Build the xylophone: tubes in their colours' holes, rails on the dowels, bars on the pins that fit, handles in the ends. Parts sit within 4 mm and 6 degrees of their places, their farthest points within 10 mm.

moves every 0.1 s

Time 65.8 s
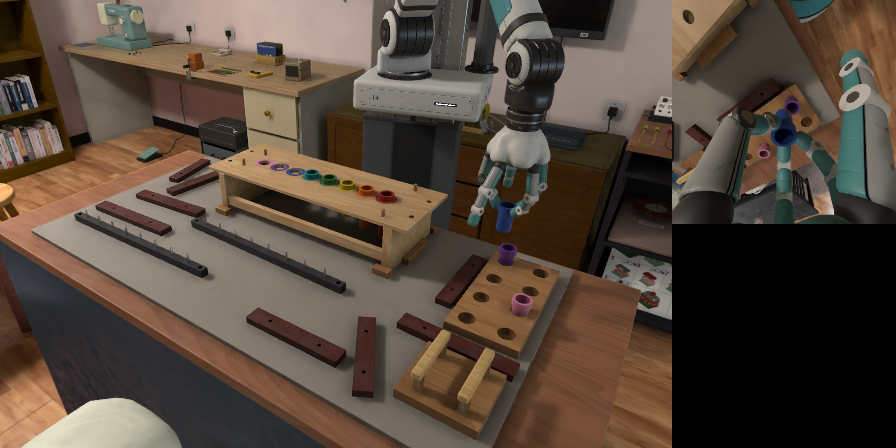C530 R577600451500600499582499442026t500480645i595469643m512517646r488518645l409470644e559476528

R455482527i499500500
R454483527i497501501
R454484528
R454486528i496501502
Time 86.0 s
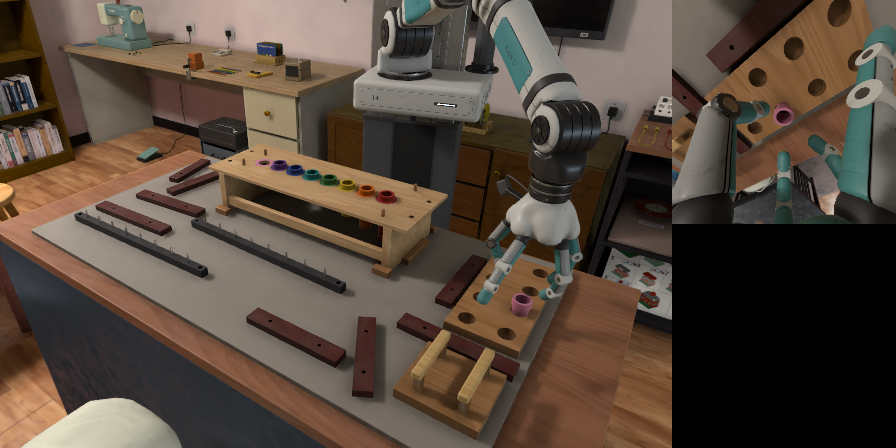C530 R578615412500600500582500443065t500460646i611464631m524532647r476533646l387463629e561508502

hold
hold
R500504501t500503500i502499498m498498500r501498500
R499510501t500506500m496495500r503495500
R499517501t500509500m494492500r505492500
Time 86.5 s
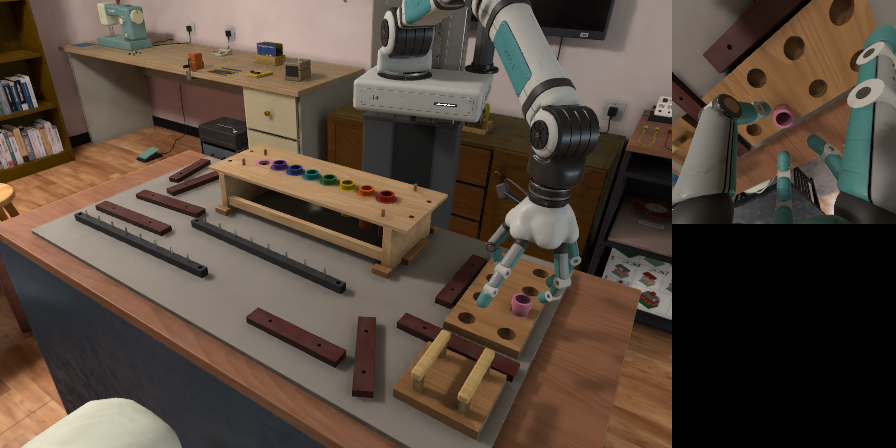C530 R578617412500600500582500443061t500462646i612464630m522531647r477531646l387463629e561509502

R499521501t500511500m493491500r507491500
R499519502t500511500m493490500r507491500
R499512502t500511500m493490500r507491500
R499505501t500503499m499498499r501498499
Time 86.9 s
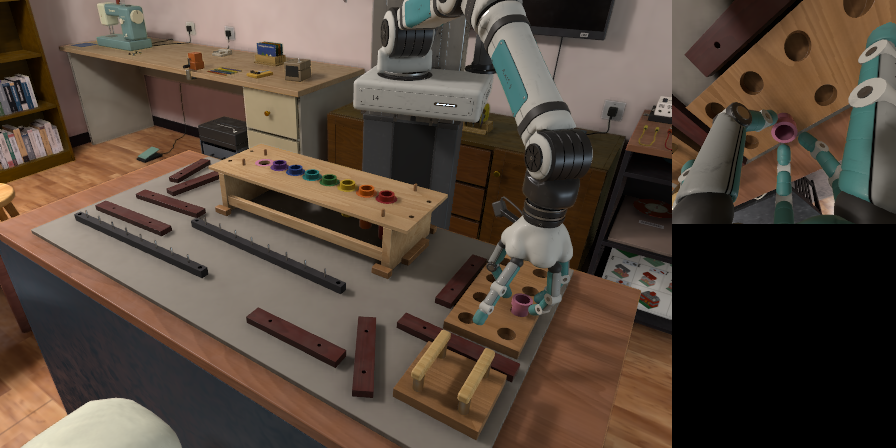C530 R578625412500600500582500443035t500475646i612463630m515521647r484521647l387463629e561514500

R500501501t500511495i498501501m494491495r506491496l504501503
R500499501t500499500i500500499m499498500r501499500l500500501
Rt500497501m500500501r502498501
Rt500506497i502499498m496495497r504496497l500500501
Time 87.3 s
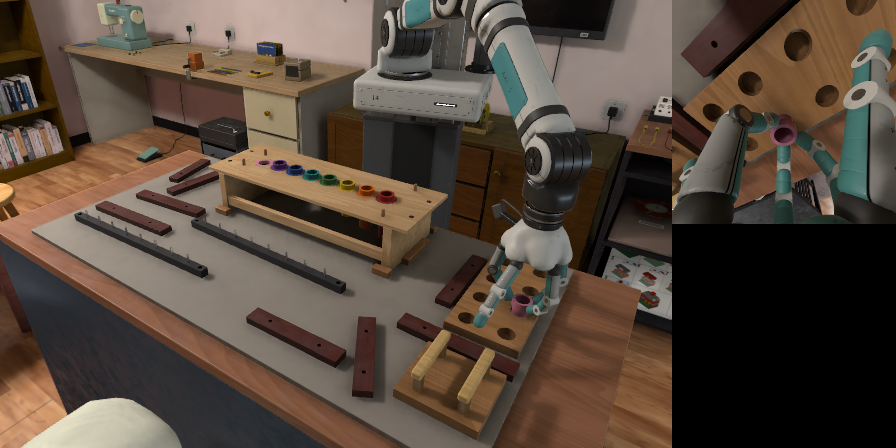C530 R578626412500600500582500443030t500476646i609465633m513518647r486519646l388464630e561514500

Rt500519489i501500500m490487491r509488491l505501504
R499498502t500527483i497501502m486481485r513482486l506502505
R499492502i495502504l506502505
R499485502t500524485i494502505m488481487r512482488l506502505
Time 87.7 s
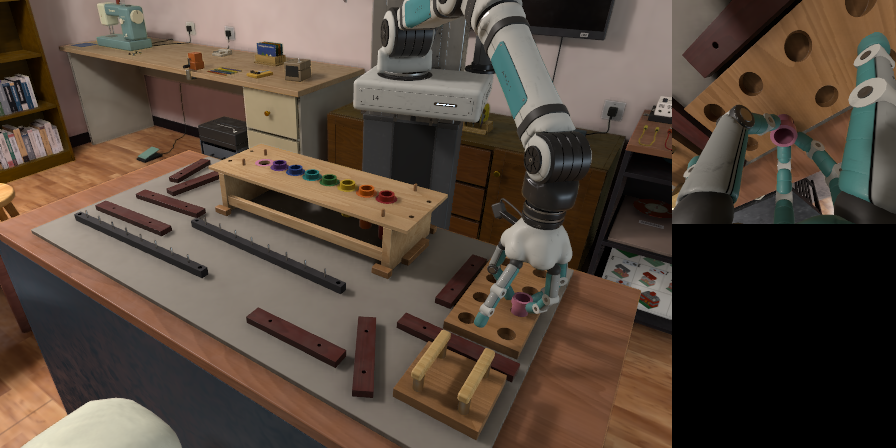C530 R578625412500600500582500443026t500479644i606465635m511517645r488517644l393465634e561513500

R498476503i494502505l506502505
R494469506i494502504l506502504
R483466516i496501503l506502504
R472468527l506502504
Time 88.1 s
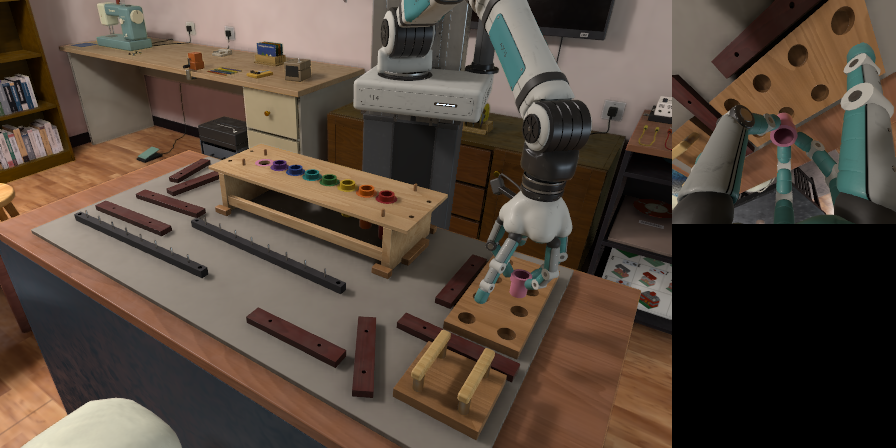C530 R575613415500600500582500443025t500479644i600468640m511517645r488517644l400467639e559503505

R466472534i497501502l507502504
R464477536i499500500l507502504
R462480536
R461482537i499500500l504501502
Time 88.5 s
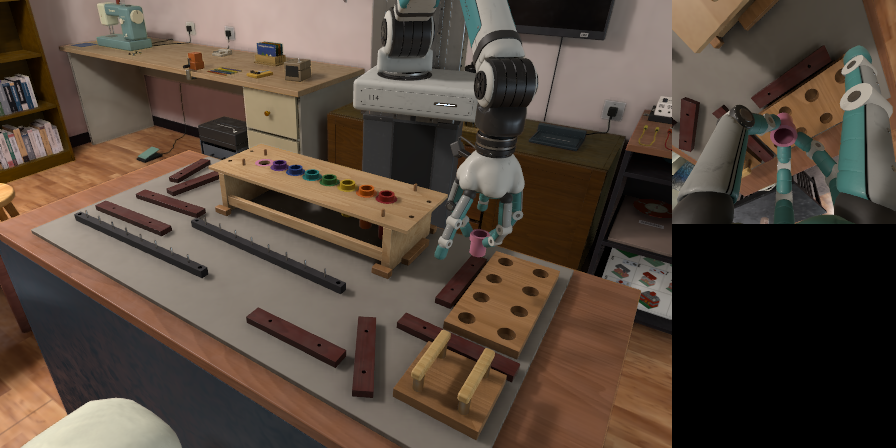C530 R559603429500600499582500443025t500479644i598468641m511517645r488517644l407470644e551486516

R461483538i496502502l503501501
R461484537i494502503
R461486537
R460487538i495502503l501501500
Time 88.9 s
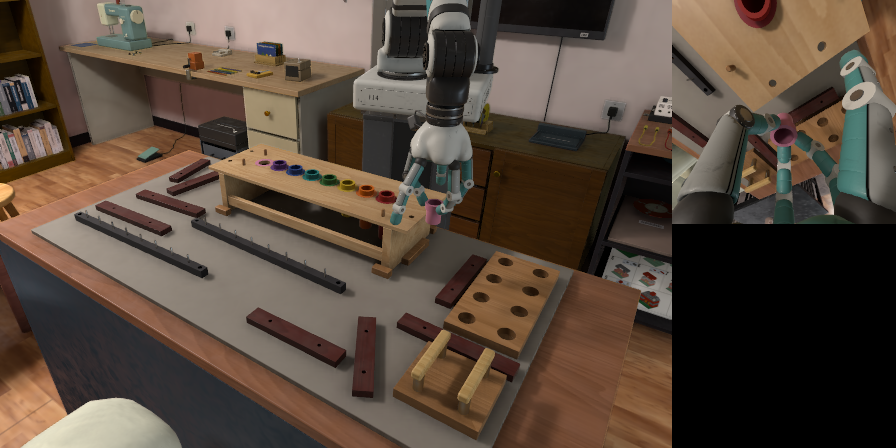C530 R542597445500600499582499443025t500479644i593470643m511517645r488517644l410471645e544474529

R460488538
R460490538
R460491538
R459492538
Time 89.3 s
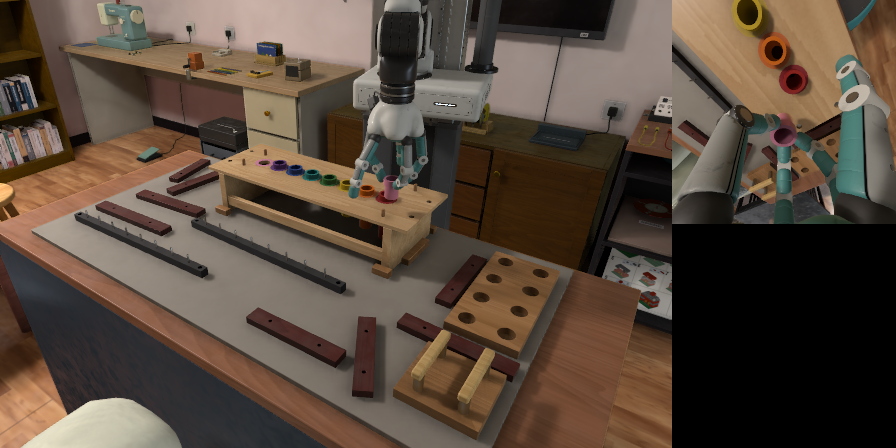C530 R524592462500600499582499443025t500479644i590471645m511517645r488517644l411471645e538467541

R459494538
R459495538
R459496537
R459497537
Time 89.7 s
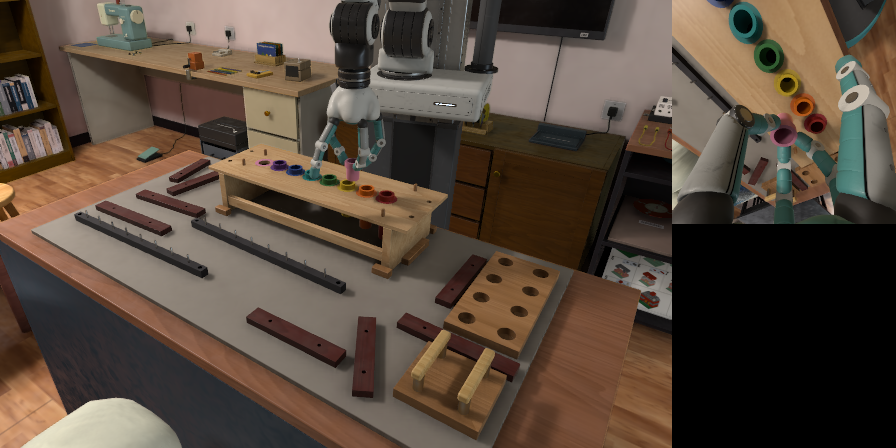C530 R506590478500600499582499443025t500479644i590471645m511517645r488517644l411471645e534463552

R458498538
R458499538
R459499538
R459499537
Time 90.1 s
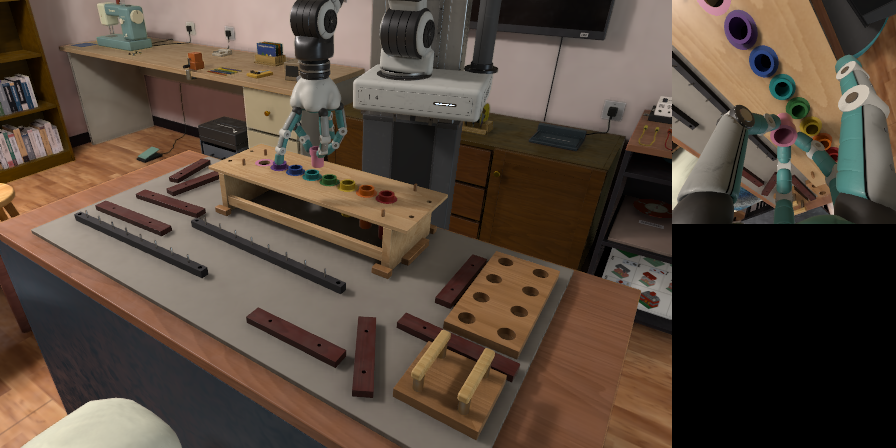C530 R488590494501600499582499443025t500479644i590471645m511517645r488517644l411471645e530461559

R459500538
R458500538
R458501537
R460504536
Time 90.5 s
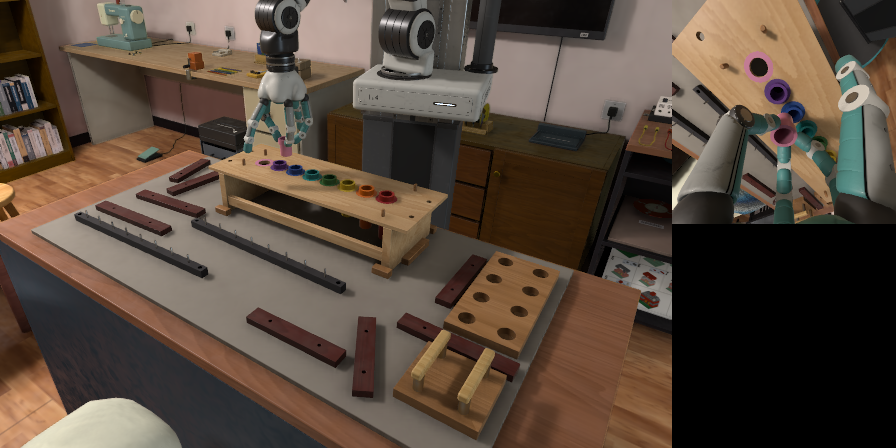C530 R470590510501600499582499443025t500479644i590471645m511517645r488517644l411471645e526461563

R465510532
R471515526
R483516515
R494513505
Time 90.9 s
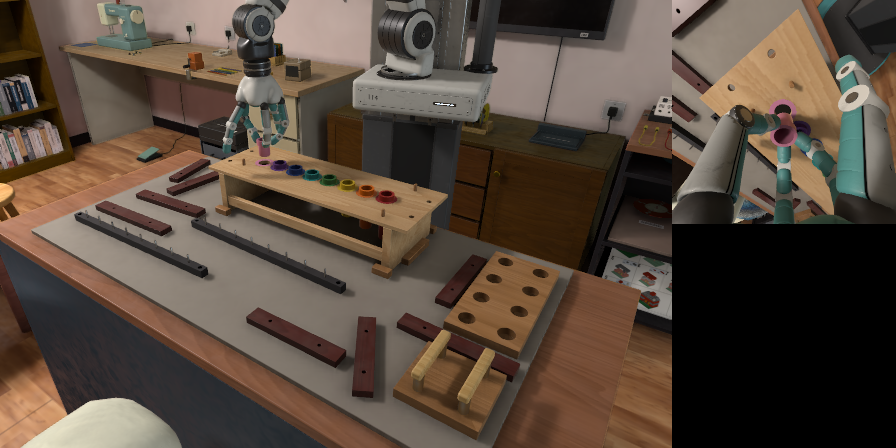C530 R457596521501600500582499443025t500479644i590471645m511517645r488517644l411471645e518463563

R500507501
hold
hold
hold
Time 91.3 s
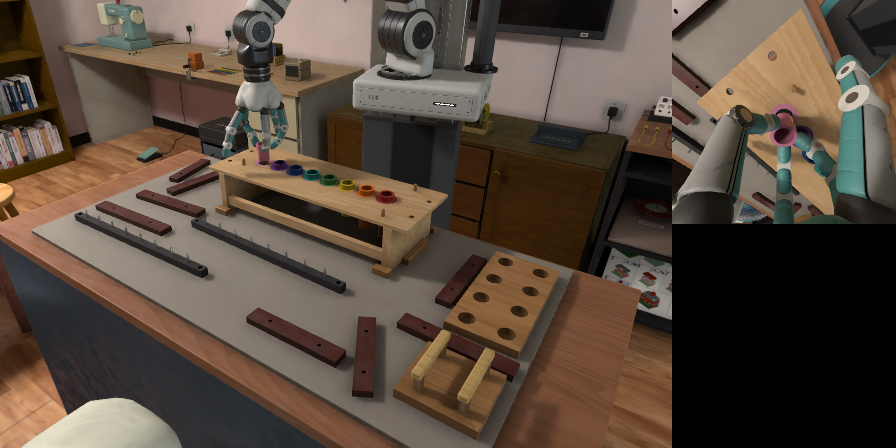C530 R457598521500600500582500443025t500479644i590471645m511517645r488517644l411471645e517464562

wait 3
R500502501
R500505502r512483489
R500506502
R500505501
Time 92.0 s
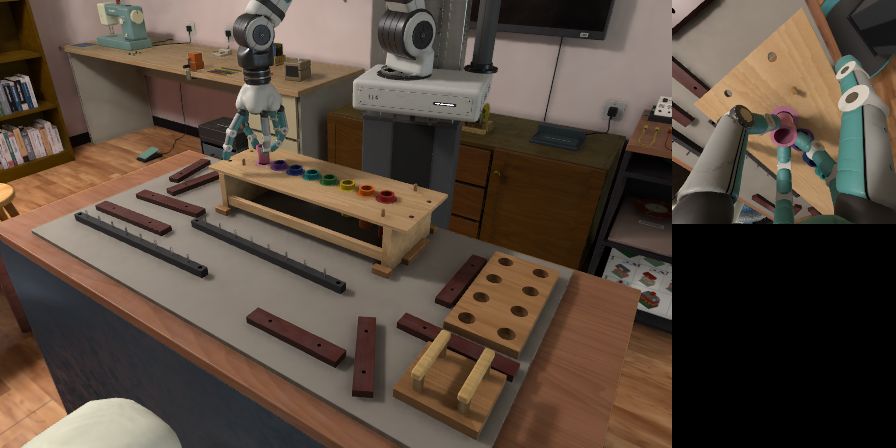C530 R457600521500600500582500443025t500480644i590471645m511517645r488517645l411471645e516465561

R500504501
R500503501
R501502501
hold
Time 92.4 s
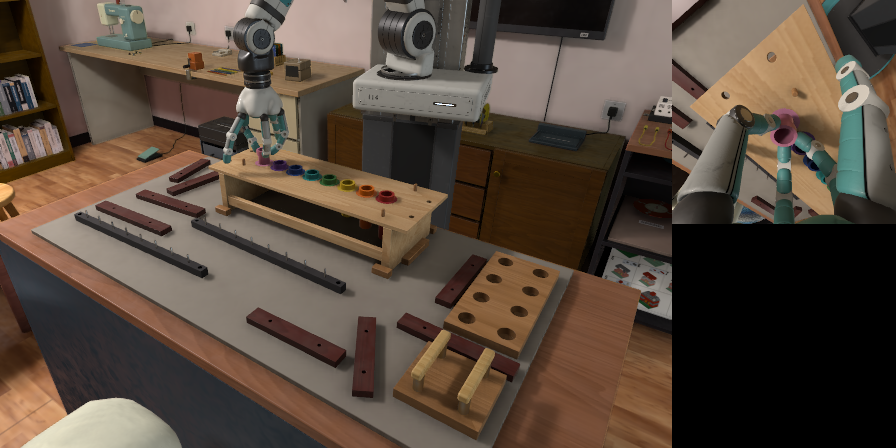C530 R457602521500600500582500443025t500480644i590471645m511517645r488517645l411471645e515465561

hold
hold
hold
R500505500
R500510500
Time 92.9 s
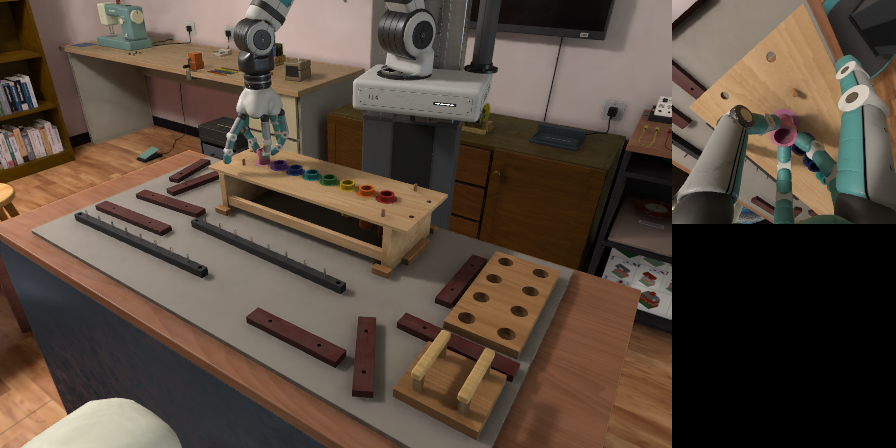C530 R457603521500600500582500443025t500480644i590471645m511517645r488517645l411471645e514465560

R500511501
R500508501
R501504501
hold
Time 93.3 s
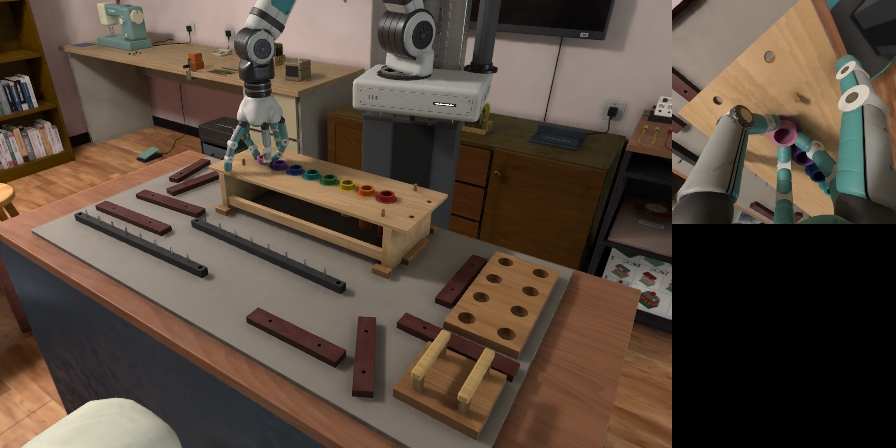C530 R457607521500600500582500443025t500480644i590471645m511517645r488517645l411471645e512467559

hold
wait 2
Rt500513493m494490494r507491494
R500498501t500501500m500499500r500499500
Rt500499500m500501500r500501500
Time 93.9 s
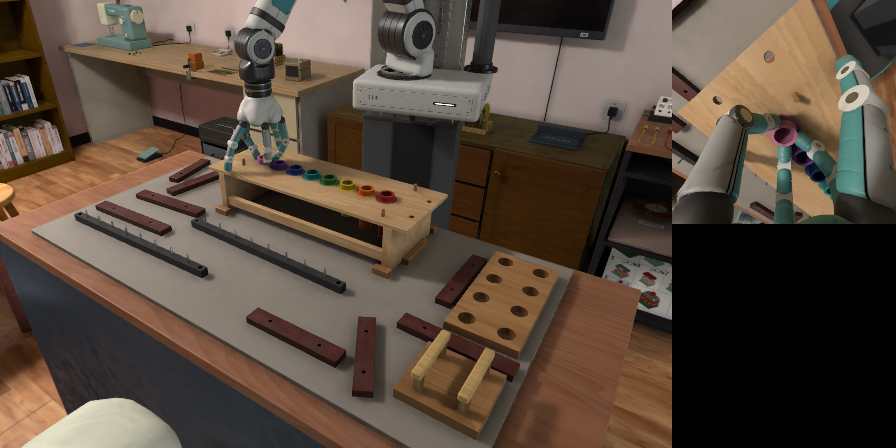C530 R457606521500600500582500443028t500478645i590471645m512518645r488518645l411471645e512467559

Rr499500500
Rt500500499m500500499r500500499
Rt500499500i501500499m501501500r499501500l498499499
Rt500496500i503499499m503504500r497504500l497499499
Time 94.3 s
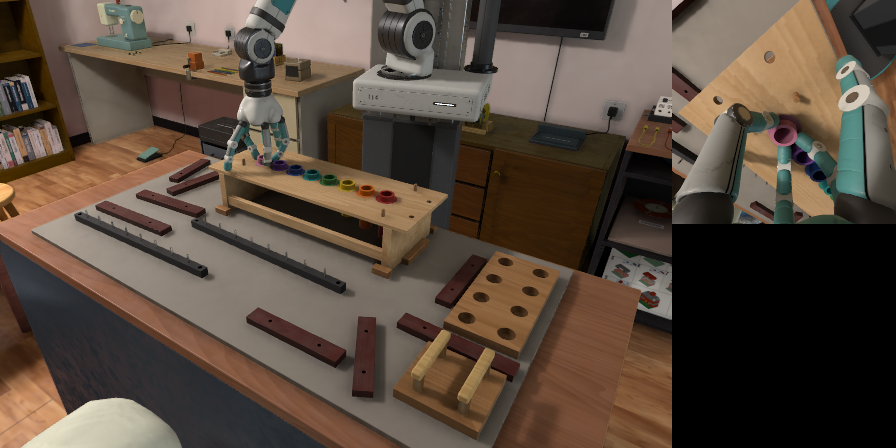C530 R457606521500600500582500443031t500477645i590471645m513519645r486519645l411471644e512467559

R500497500t500497500m503503500r498503500
R500492500t500494500i509497495m504505500r496505500l491497496
R499485499500502500500t500495501i513496491m504504501r497504501l488496493
R495478497500504500500t500495501i513495490m503504501r497504501l487496492
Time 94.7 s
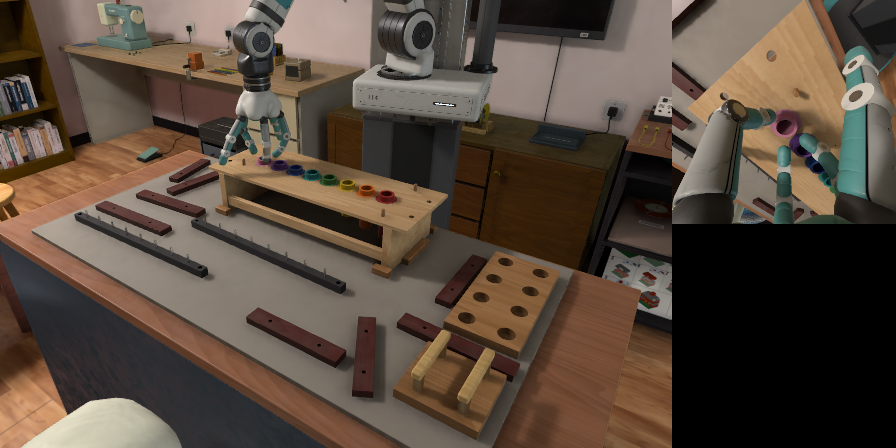C530 R456602520500600500581500441043t500471646i600468639m517524646r483524646l401468640e514466560

R487479491499508500500t500497501i513495490m503502501l488496491
R479488485499514500500t500498501i509497492m502502501l490496492
R474497481500518500500i506498495l492497493
R472502479500519500500i502499498
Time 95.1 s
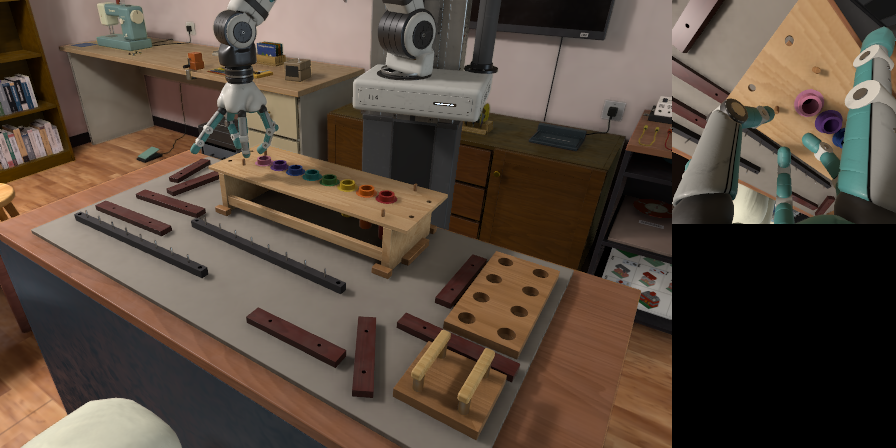C530 R447598513500600500566500425048t500468647i610464632m519526647r482526646l389464631e511467558

R472504479499518501500i504499496
R473504480499518501500i504499496
R473503480499519501500
R473504480498519500500i503499497
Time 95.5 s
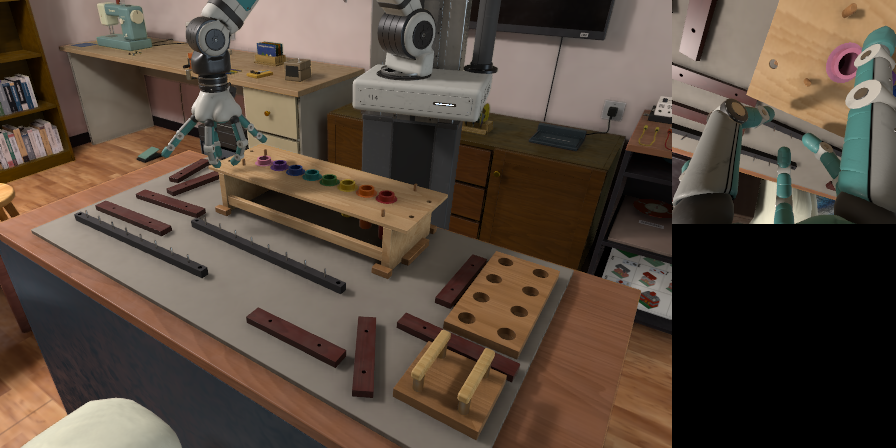C530 R435600504499600499542499409048t500468647i610464631m519526647r482526646l388463629e503474551

R473505480498518500500
R472506480499518501500
R473508480499519501500
R473510480498519501500
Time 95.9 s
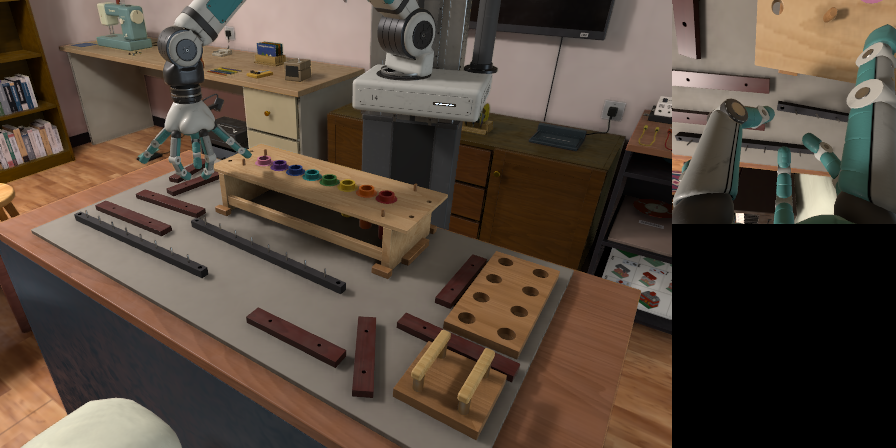C530 R422603494498600498515498401048t500468647i611464631m519526647r482526646l387463629e494483545

R473510480498518500500
R473511481499518500500
R474513481499519500500
R474515481498519501500
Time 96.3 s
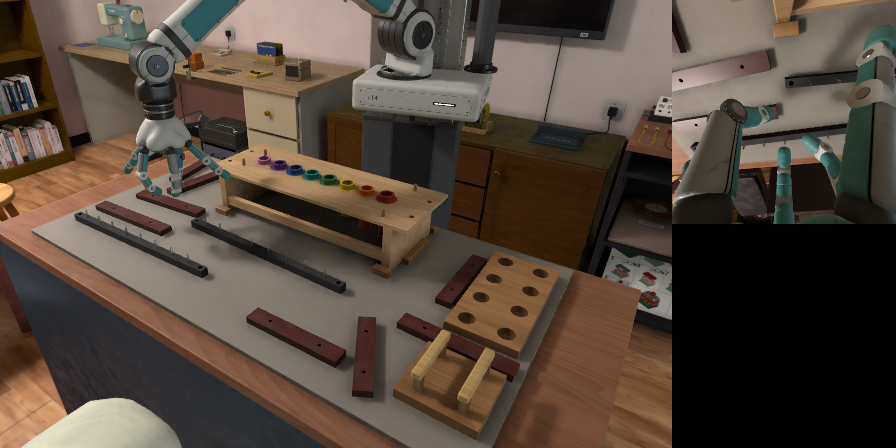C530 R410609485498600497486496401048t500468647i611464631m519526647r482526646l387463629e486495539

R474516481498518501500
R474517482499518500500
R474517482499518500500
R474518482499518500500
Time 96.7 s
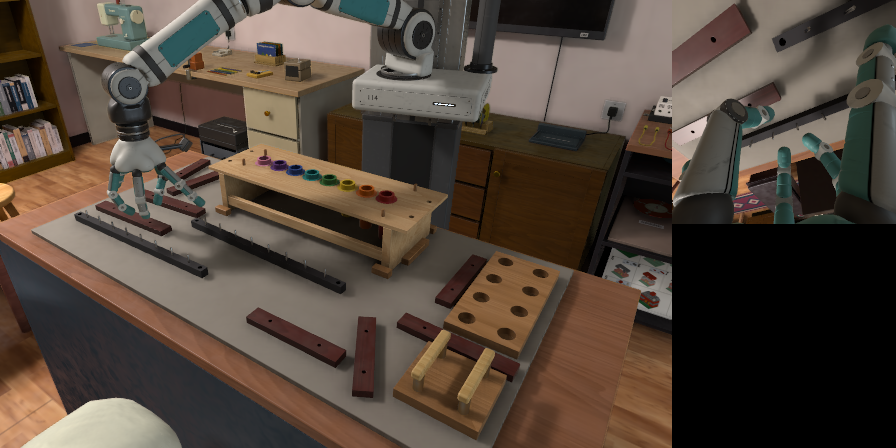C530 R398617477498600496460495409048t500468647i611464631m519526647r482526646l387463629e478513534

R477516484499516500500
R484512488499512500500
R491506493499508501500
R497501498
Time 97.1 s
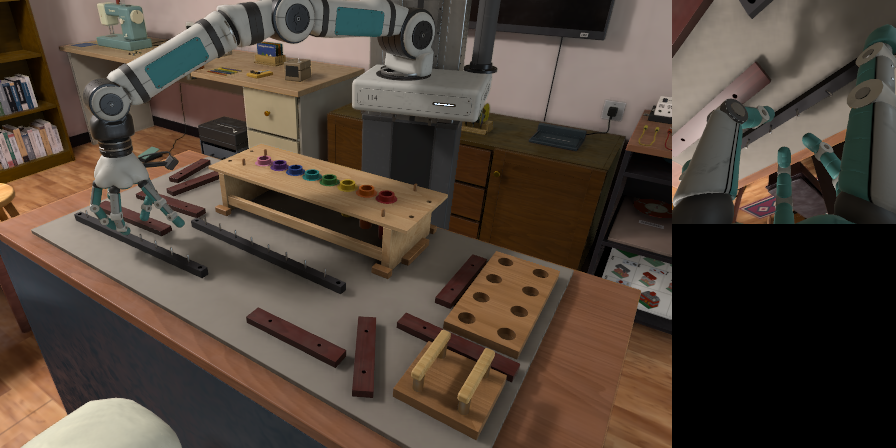C530 R392622472497600496445495417048t500468647i611464631m519526647r482526646l387463629e474530531

hold
hold
hold
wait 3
R502498500
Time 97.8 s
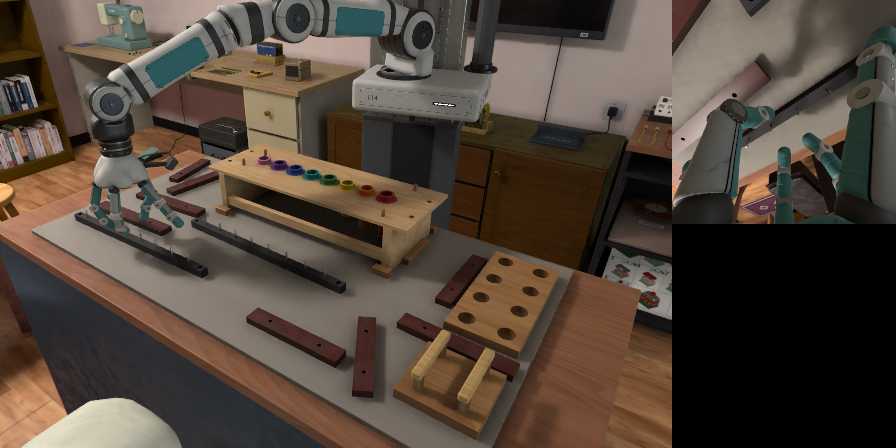C530 R392622472497600496445495416048t500468647i611464631m519526647r482526646l387463629e474530531

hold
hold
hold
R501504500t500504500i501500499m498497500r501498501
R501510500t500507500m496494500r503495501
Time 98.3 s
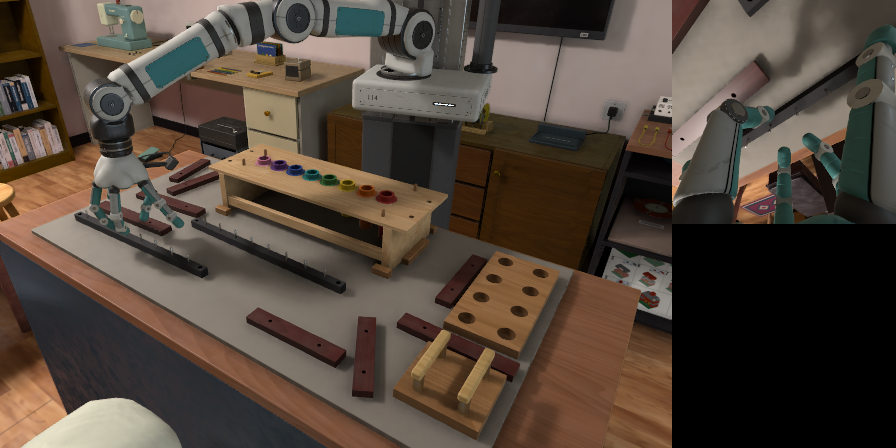C530 R392623472497600496445495416048t500468647i611464631m519526647r482526646l387463629e474530531

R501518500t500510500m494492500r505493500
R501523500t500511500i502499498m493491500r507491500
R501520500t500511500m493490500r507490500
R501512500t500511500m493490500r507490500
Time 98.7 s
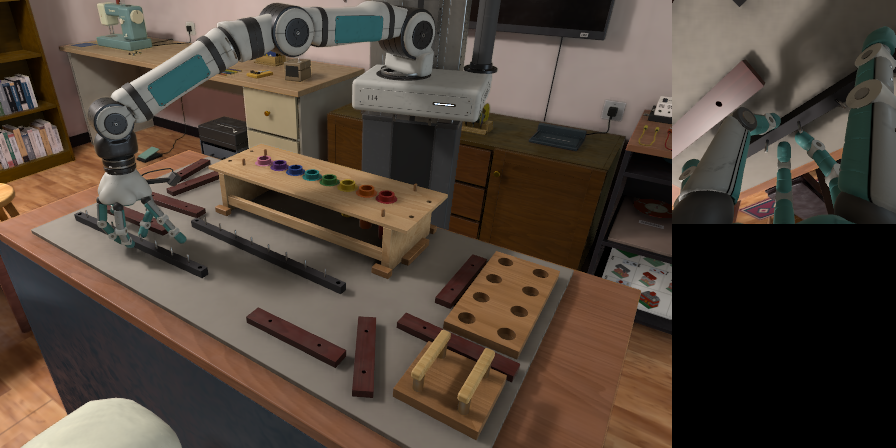C530 R392632471497600496445495416025t500481647i611464631m512517647r488517647l387463629e473537530

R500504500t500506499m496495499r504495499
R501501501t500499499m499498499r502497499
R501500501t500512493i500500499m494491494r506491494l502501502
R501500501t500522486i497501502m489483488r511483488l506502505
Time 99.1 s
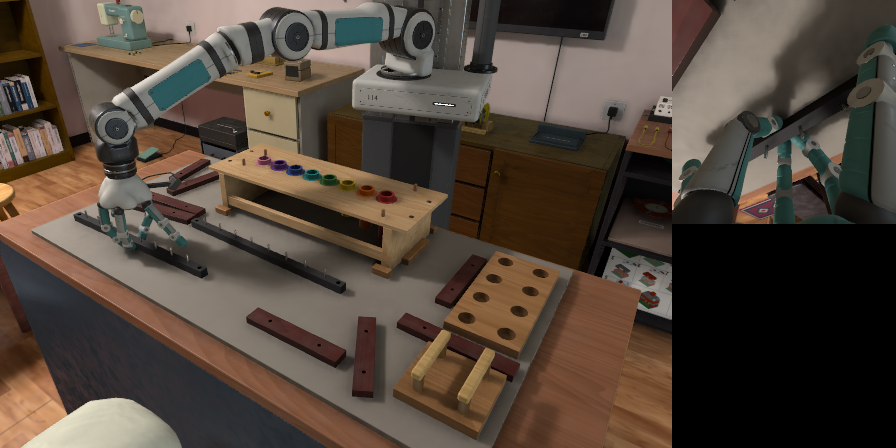C530 R392633471497600496445495416017t500483647i611464631m509513647r491513647l388463629e473539530

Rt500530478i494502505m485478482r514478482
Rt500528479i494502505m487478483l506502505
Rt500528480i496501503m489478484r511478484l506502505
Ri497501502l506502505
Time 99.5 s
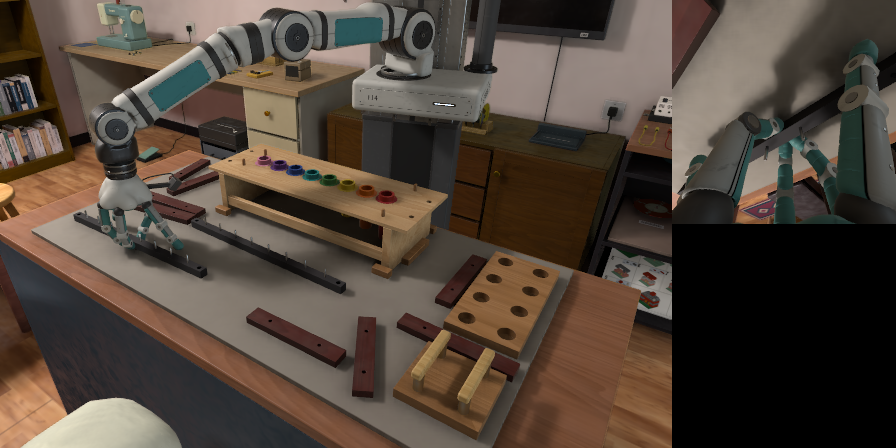C530 R392634471497600496445495416013t500486646i602467639m506513646r494513646l394466635e473539530

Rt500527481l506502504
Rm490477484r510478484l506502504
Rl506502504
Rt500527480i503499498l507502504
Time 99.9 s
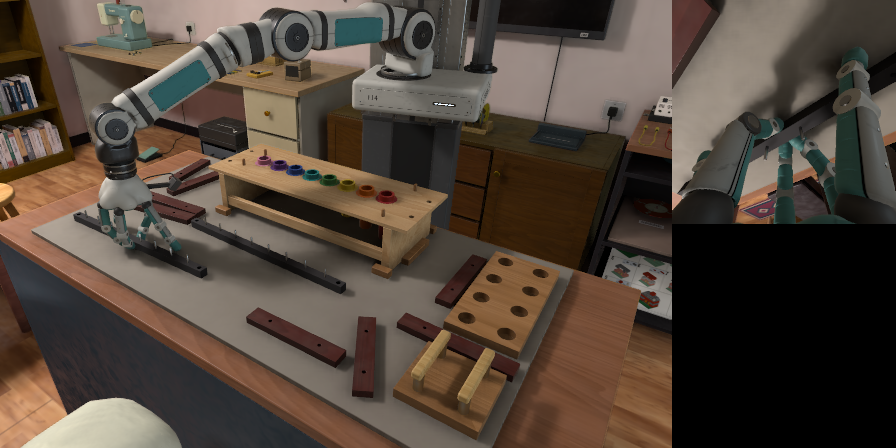C530 R392634471497600496445495416012t500486646i597468642m507512646r493513646l401468640e473539530

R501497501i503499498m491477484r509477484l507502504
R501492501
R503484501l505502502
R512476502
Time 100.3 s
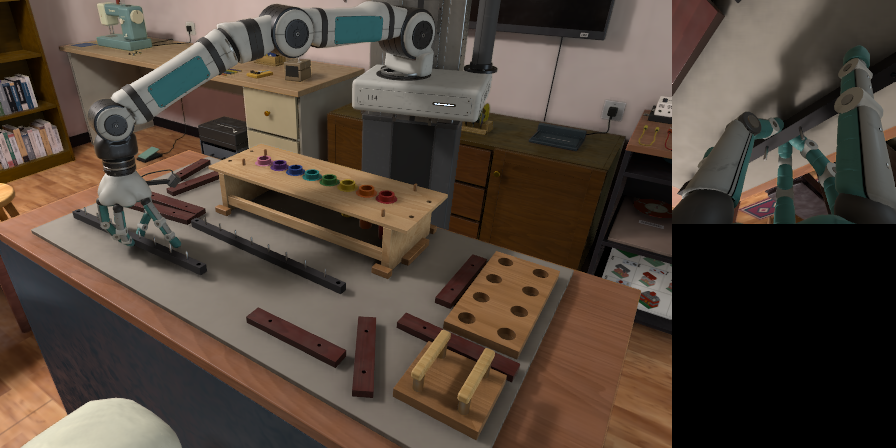C530 R392631471497600496445495416012t500486646i598468641m507512646r493512646l408470644e473536530

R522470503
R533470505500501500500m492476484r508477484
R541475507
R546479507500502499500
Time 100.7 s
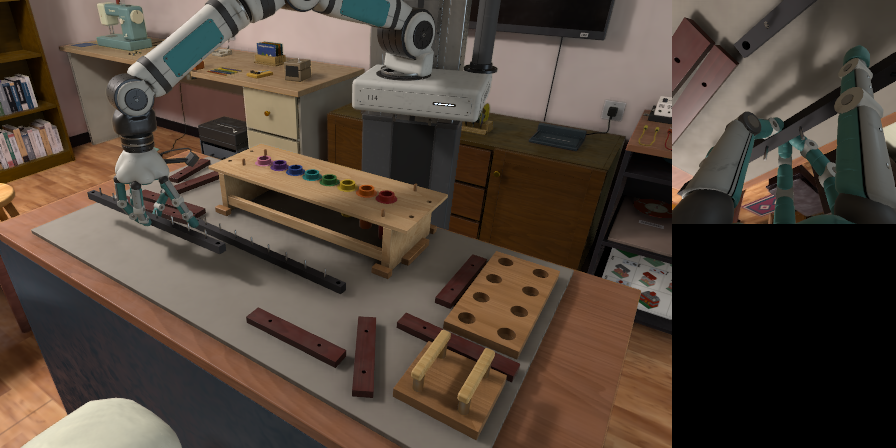C530 R405619473496600495445494417012t500486646i598468641m507512646r493512646l411471645e480511532

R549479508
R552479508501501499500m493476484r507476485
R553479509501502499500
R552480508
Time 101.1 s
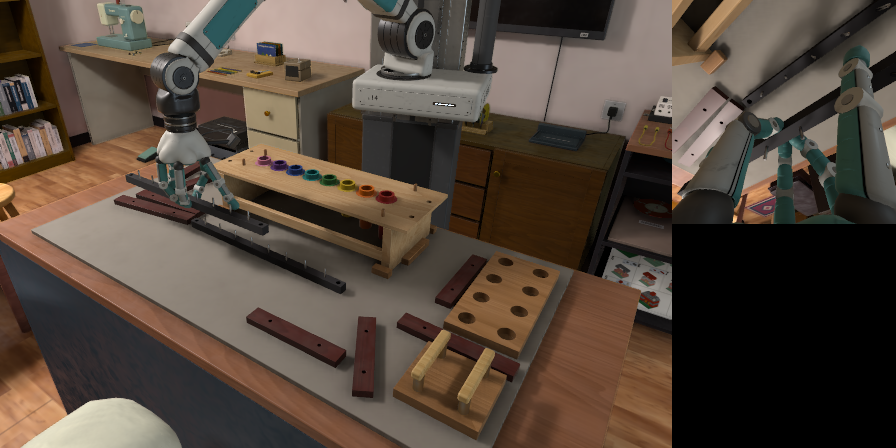C530 R427610477497600496442495419012t500485646i598468641m507512646r493512646l411471645e493491535

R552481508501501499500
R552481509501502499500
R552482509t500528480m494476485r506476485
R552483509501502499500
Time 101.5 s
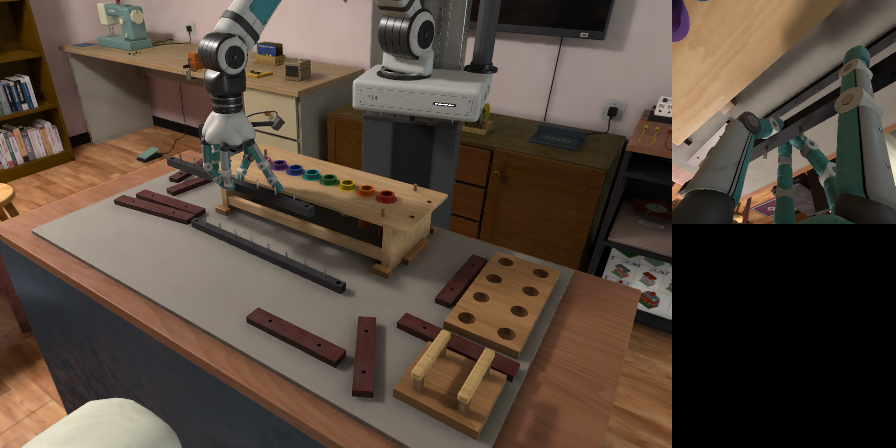C530 R449603480497600496440495420012t500485646i598468641m507512646r493512646l411471645e507477541

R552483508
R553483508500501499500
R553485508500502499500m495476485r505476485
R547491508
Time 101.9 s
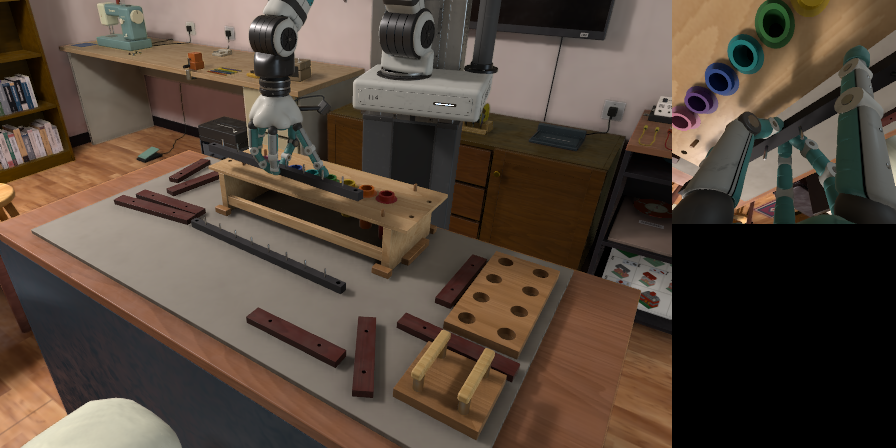C530 R473596484497600497438495422012t500485646i598468641m507512646r493512646l411471645e521467548

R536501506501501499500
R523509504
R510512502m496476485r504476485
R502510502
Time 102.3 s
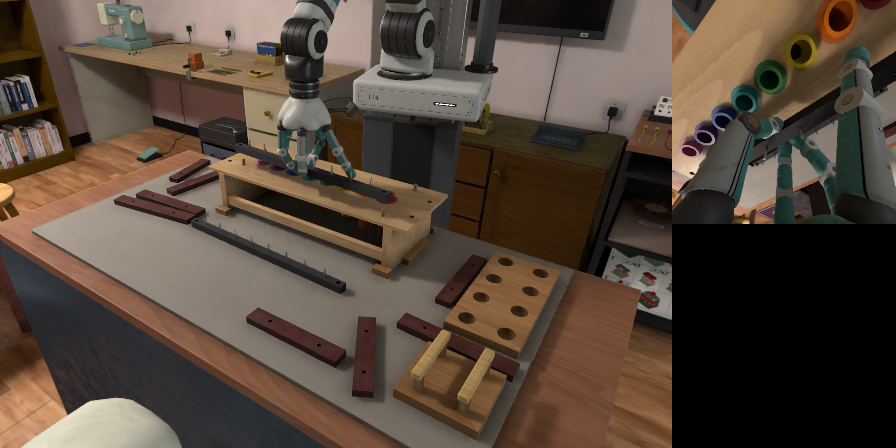C530 R484599486497600498437497422012t500485646i598468641m507512646r493512646l411471645e525466549

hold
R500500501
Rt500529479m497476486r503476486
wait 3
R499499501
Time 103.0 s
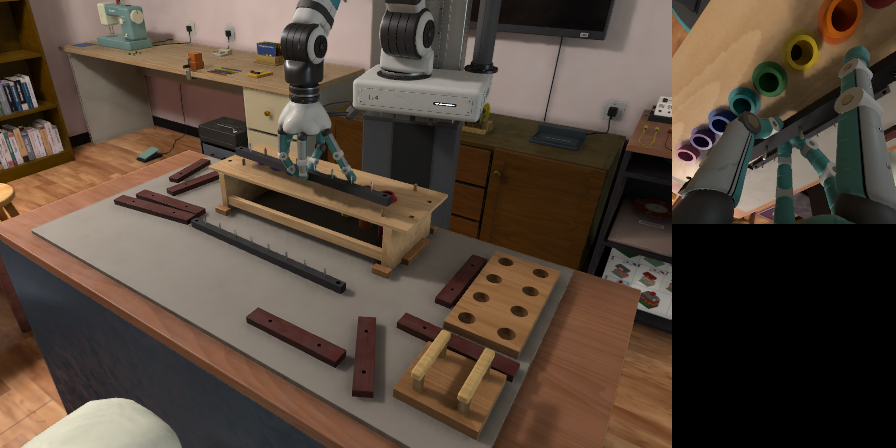C530 R484600486498600498437497422012t500485646i598468641m507512646r493512646l411471645e524466548

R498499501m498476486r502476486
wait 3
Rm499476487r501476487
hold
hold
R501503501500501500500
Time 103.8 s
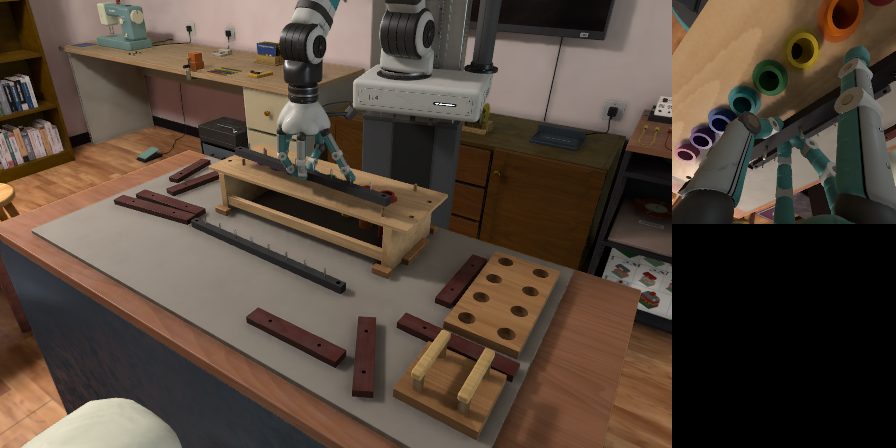C530 R483600486498600498437497422012t500485646i598468641m508511646r493512646l411471645e524466548

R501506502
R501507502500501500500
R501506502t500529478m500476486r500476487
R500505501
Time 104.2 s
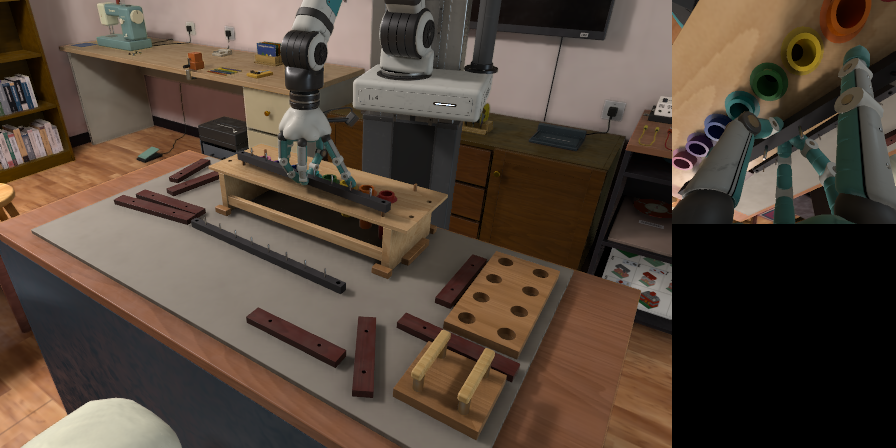C530 R484604486498600498436497423012t500485646i598468641m508511646r493512646l411471645e523467547

R500504501
R500502501
Rm501476487r499476487
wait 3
R500501501
